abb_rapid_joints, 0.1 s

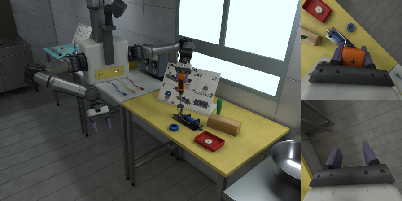R joints 107 44 -116 100 -111 58 66, 632 -246 199, 54 -1 -84, -2 -100 0, 58. L joints 109 78 -100 118 -77 61 -9, 478 331 282, 38 -44 -82, -75 -66 0, 42. Torso joints 347. Base. Camera 1653 -526 884, -78 42 -46, 48 88 -1
T_ROB_R: MoveAbsJ [107.1,44.0,-115.9,100.3,-110.9,57.5,66.2], vmax, fine, tool0;
T_ROB_R: g_MoveTo 58.0;
T_ROB_L: MoveAbsJ [109.1,77.5,-99.9,118.2,-76.7,60.9,-9.3], vmax, fine, tool0;
T_ROB_L: g_MoveTo 41.8;
Set_torso [347.2];
Set_base [0.0,0.0,0.0];

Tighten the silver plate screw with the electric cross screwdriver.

T_ROB_R: MoveAbsJ [107.1,44.2,-116.0,100.4,-110.9,57.6,66.2], vmax, fine, tool0;
T_ROB_L: MoveAbsJ [108.6,77.5,-100.3,118.2,-76.6,60.5,-10.7], vmax, fine, tool0;
T_ROB_L: g_MoveTo 25.6;
